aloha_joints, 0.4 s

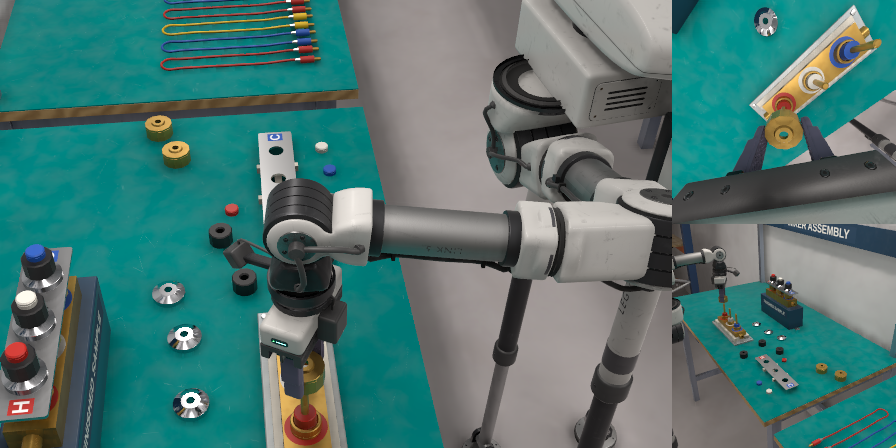R joints -91 111 80 104 67 94 -159, 623 266 160, 0 0 -100, -60 -80 0, 47. Torso joints 576. Base. Camera 747 893 959, -18 -72 -67, -97 25 0
[-1.584, 1.937, 1.388, 1.813, 1.167, 1.649, -2.782, 0.43, 0.576, 0.000, 0.000, 0.000]

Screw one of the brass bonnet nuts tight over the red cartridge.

[-1.585, 1.930, 1.397, 1.822, 1.177, 1.639, -2.781, 0.33, 0.576, 0.000, 0.000, 0.000]
